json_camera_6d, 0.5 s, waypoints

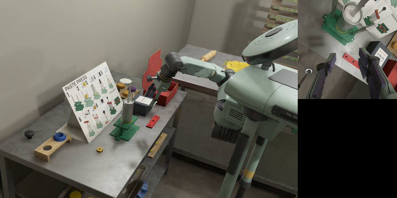R 11 -1 1436, -42 68 61, -21 -72 66, 53. Base. Camera 1654, 13 -88 -46
{"arm": {"position": [0.011, -0.001, 1.436], "rotation": [-0.882, -0.149, -0.447, -0.212, -0.722, 0.659], "gripper": 0.053}, "base": [0.000, 0.000, 0.000]}

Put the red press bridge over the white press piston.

{"arm": {"position": [0.028, 0.055, 1.533], "rotation": [-0.651, 0.246, -0.718, -0.699, -0.563, 0.441], "gripper": 0.053}, "base": [0.000, 0.000, 0.000]}
